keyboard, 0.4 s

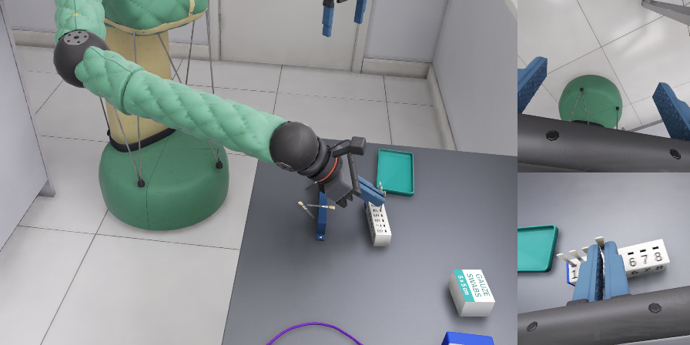R 248 687 789, 81 58 3, 0 6 -100, 5. L 223 543 1267, 0 100 0, -73 0 -69, 110. Camera 755, 2 62 78, 100 -3 0

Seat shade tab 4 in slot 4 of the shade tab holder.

R> a1 f4 i1 l1 z2
